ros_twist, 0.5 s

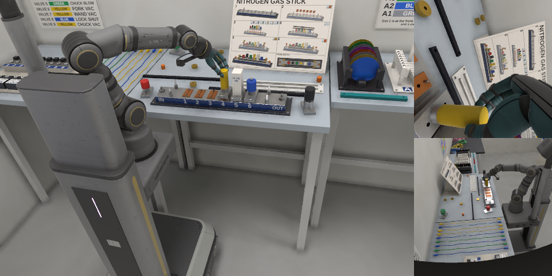R 313 -269 980, -1 -50 -87, 100 -3 1, 24, tips 13 21 104, 18 57 105, 4 57 105. Base. Camera -701 -547 1509, 74 27 -62, 27 -96 -9

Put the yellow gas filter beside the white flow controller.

twist: {linear: {x: -0.001, y: 0.000, z: -0.007}, angular: {x: 0.00, y: 0.00, z: 0.00}}
gripper: {position: 0.009}
thumb: {thumb_x: 0.000, thumb_y: 0.000, thumb_z: 0.000}
index: {index_x: 0.000, index_y: 0.000, index_z: 0.000}
middle: {middle_x: 0.000, middle_y: 0.000, middle_z: 0.000}
cmd_vel: {linear: {x: 0.000, y: 0.000}, angular: {z: 0.000}}
